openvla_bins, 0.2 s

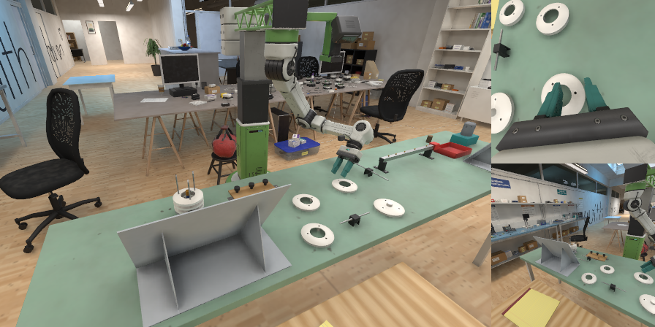R 426 41 1148, -50 87 -3, -52 -28 81, 42. Base. Camera 616, 0 -89 -45

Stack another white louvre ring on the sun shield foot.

128 136 133 128 128 128 115 128 128 128
